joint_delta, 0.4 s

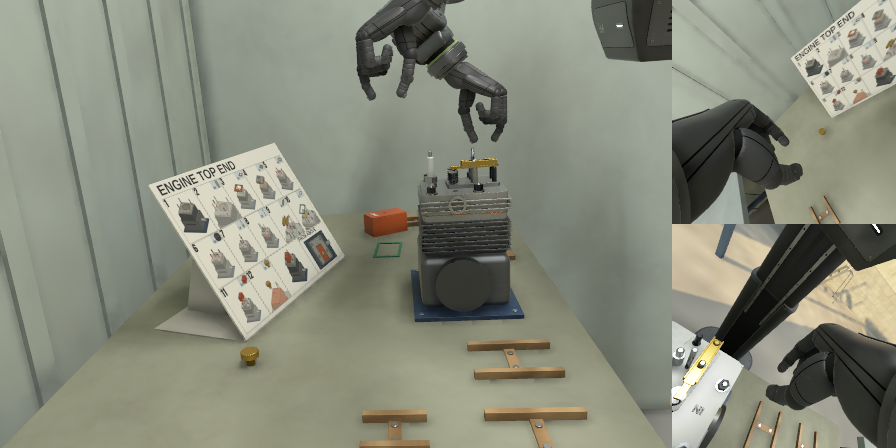R joints 95 0 -109 89 134 -76 -104, 325 82 1044, 0 0 -100, -100 1 0, 10, tips 13 24 105, 13 55 105, 5 37 62, -9 34 55, -18 33 50. L joints 86 78 -82 133 60 -73 59, 454 269 1136, 0 0 -100, -100 0 0, 14, tips 12 -21 104, 12 -59 106, 5 -37 62, -8 -33 56, -18 -33 50. Torso joints 838. Base. Camera 371 1037 1184, 20 -94 -27, -98 -18 -8

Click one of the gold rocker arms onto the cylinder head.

R500497500498500500502500t500500500i499500500m500500500r500500500l500500500 L500504500500501503498501t500500500i500501500m500500500l500500499 B517418543
